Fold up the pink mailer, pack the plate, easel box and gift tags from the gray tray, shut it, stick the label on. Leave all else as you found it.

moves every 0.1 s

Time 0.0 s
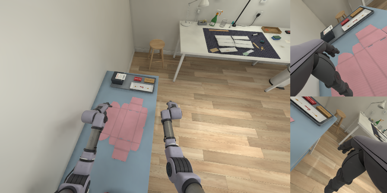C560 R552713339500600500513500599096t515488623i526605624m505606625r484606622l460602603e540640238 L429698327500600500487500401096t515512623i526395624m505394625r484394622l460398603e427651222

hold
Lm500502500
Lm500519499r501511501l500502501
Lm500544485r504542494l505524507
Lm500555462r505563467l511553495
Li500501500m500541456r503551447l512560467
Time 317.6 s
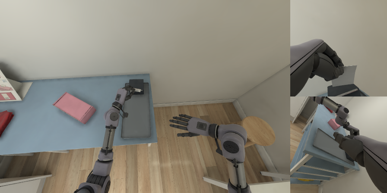C560 R559657288482596524407476529028t561600577i530639602m505646609r481634608l458613594e595647198 L482656351557550566502579439000t515460623i521449624m505448624r488457555l472460551e450656225

Rt494504498i501504495m500507494r499509492l498509492
Rt497502499m500505495r499507493 B500501500
Ri500501499 B498506500
Rt499501499r500501499 B496513500
Rm500501499r500499500 B493521501
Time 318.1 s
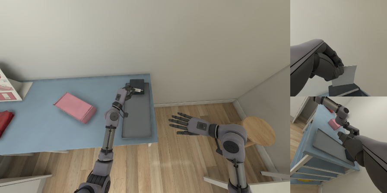C561 R554656286482596524407476528029t556604575i530643597m505653602r480643600l456622585e591645196 L476654348556550567503579439000t515460623i521449624m505448624r488457555l472460551e446654220

Lt500496499i500505498m500501500 B491529501
Rr500502498 B489536501
B487542502
B486547502
B484553502
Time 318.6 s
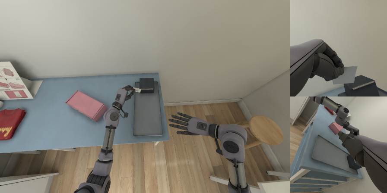C561 R555654284482596524407476528029t555604574i530643597m505654602r480645598l456622585e591644194 L478653346556550566503579439000t515460623i521449624m505448625r488457555l472460551e446653219

B482556502
B481561502
L500500499 B480564502
B480564502
B479567503
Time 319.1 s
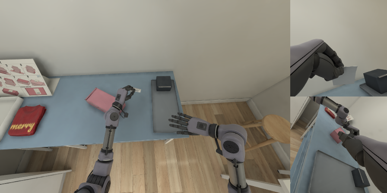C561 R553657285482596524407476529029t555604574i530643597m505654602r480645598l456622585e589646195 L476655348556550566502579439000t515460623i521449624m505448625r488457555l472460551e444655221

B479567503
B480566502
B480565502
B480563502
B481560502
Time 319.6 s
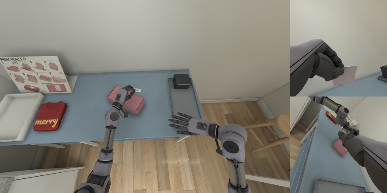C561 R551656282482596524408476529029t555604574i530643597m505654602r480645598l456622585e587646192 L474655346557550565502579439000t515460623i521449624m505448625r488457555l472460551e442655219

L500500500 B483555502
B485549502
B486546502
B488539502
B490533501
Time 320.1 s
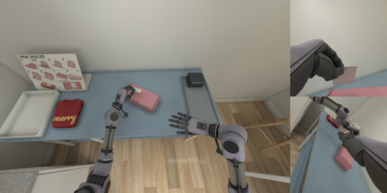C559 R554656288482596524407476528029t555604574i530643597m505654602r480645598l456622585e591646198 L476655351556550566502579439000t515460623i521449624m505448625r488457555l472460551e446655224

B492525501
B494518501
B497511500
hold
hold
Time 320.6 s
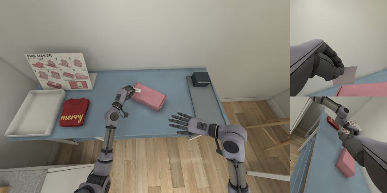C561 R559656283482595524408476529029t555604574i530643597m505654602r480645598l456622585e595646193 L482655346557550566502579439000t515460623i521449624m505448625r488457555l472460551e450655220

hold
hold
hold
hold
R497508518499502501500 L506500502500502498500
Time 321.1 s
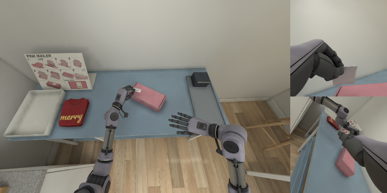C561 R559656283482596524407476529029t555604574i530643597m505654602r480645598l456622585e595646193 L482655346557550566502579439000t515460623i521449624m505448625r488457555l472460551e450655220

R492515536497503501500 L512501504499504495500
R488517544497503501500 L512500507499504495500
R490517542497503501500 L513500505499504495500t501494498
R491518540496504501500 L515501503499504494500t501495499i500504499m500501500
R490517542497504501500 L514502504499504494500
